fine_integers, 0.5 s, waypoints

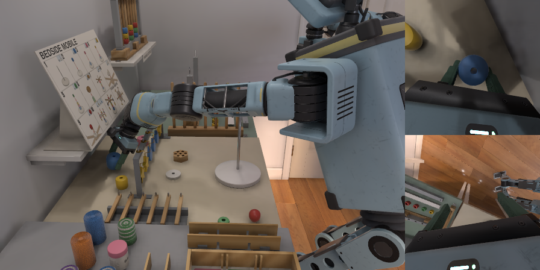R 404 -298 322, 0 0 -100, -100 3 0, 110. L 693 495 37, 20 44 -88, 98 -1 22, 56. Base. Camera -339 911 653, 69 -58 -43, -64 -77 -1
40424,-29763,32234,-21848,22534,-42,11000,69277,49506,3655,-20082,-20888,-7010,5582,0,0,0

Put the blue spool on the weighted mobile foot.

40412,-29750,32239,-21849,22532,-44,11000,70084,46206,4851,-21875,-27186,-6665,4573,13,-20,3
